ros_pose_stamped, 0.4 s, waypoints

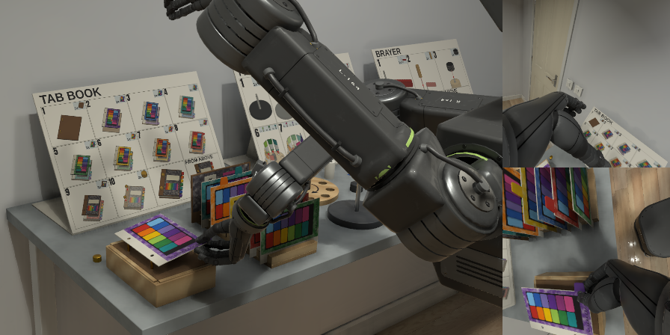R 542 119 88, 88 35 -33, -16 -42 -89, 0, tips 14 37 103, 18 45 106, 4 43 105, -10 37 101, -24 41 91. L 628 49 490, 66 -54 -53, -63 -77 0, 81, tips 13 10 103, 18 -89 104, 3 -90 105, -11 -90 102, -24 -88 86. Base. Camera -226 922 643, 60 -72 -35, -76 -65 4
right_pose: {position: {x: 0.5417, y: 0.1190, z: 0.0878}, orientation: {x: -0.741, y: 0.338, z: -0.399, w: 0.421}}
right_gripper: {position: 0.0000}
right_thumb: {thumb_x: 0.0140, thumb_y: 0.0367, thumb_z: 0.1031}
right_index: {index_x: 0.0183, index_y: 0.0450, index_z: 0.1056}
right_middle: {middle_x: 0.0039, middle_y: 0.0431, middle_z: 0.1047}
right_ring: {ring_x: -0.0097, ring_y: 0.0372, ring_z: 0.1014}
right_little: {little_x: -0.0237, little_y: 0.0406, little_z: 0.0914}
left_pose: {position: {x: 0.6275, y: 0.0491, z: 0.4901}, orientation: {x: 0.824, y: -0.294, z: 0.456, w: 0.164}}
left_gripper: {position: 0.0806}
left_thumb: {thumb_x: 0.0127, thumb_y: 0.0103, thumb_z: 0.1033}
left_index: {index_x: 0.0177, index_y: -0.0890, index_z: 0.1043}
left_middle: {middle_x: 0.0033, middle_y: -0.0895, middle_z: 0.1053}
left_ring: {ring_x: -0.0105, ring_y: -0.0901, ring_z: 0.1021}
left_little: {little_x: -0.0236, little_y: -0.0879, little_z: 0.0857}
base: {forward: 0.0000, left: 0.0000, turn_left: 0.000}

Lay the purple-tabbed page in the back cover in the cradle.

right_pose: {position: {x: 0.5414, y: 0.1187, z: 0.0812}, orientation: {x: -0.745, y: 0.332, z: -0.400, w: 0.418}}
right_thumb: {thumb_x: 0.0102, thumb_y: 0.0628, thumb_z: 0.0881}
right_index: {index_x: 0.0151, index_y: 0.0221, index_z: 0.0926}
right_middle: {middle_x: 0.0041, middle_y: 0.0331, middle_z: 0.0986}
right_ring: {ring_x: -0.0090, ring_y: 0.0340, ring_z: 0.0995}
right_little: {little_x: -0.0235, little_y: 0.0413, little_z: 0.0913}
left_pose: {position: {x: 0.6276, y: 0.0491, z: 0.4901}, orientation: {x: 0.823, y: -0.294, z: 0.457, w: 0.164}}
